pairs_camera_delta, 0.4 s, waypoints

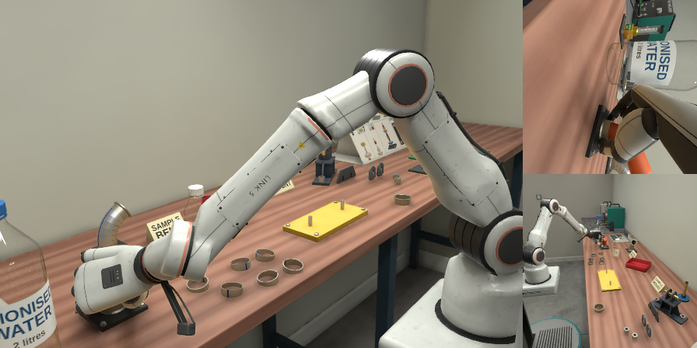R -292 250 923, -21 38 90, -96 12 -27, 25, tips 21 35 176, 21 98 178, 9 64 89, -15 61 80, -31 59 72. Base. Camera 525, -4 -96 -29

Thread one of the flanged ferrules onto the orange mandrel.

position x=+0 y=+0 z=+0 grip=+9 thumb thumb_x=+0 thumb_y=-8 thumb_z=+0 index index_x=+0 index_y=+7 index_z=+0 middle middle_x=+0 middle_y=-2 middle_z=+6 ring ring_x=+0 ring_y=-3 ring_z=+4 little little_x=+1 little_y=-2 little_z=+3 | base forward=+0 left=+0 turn_left=+0.0
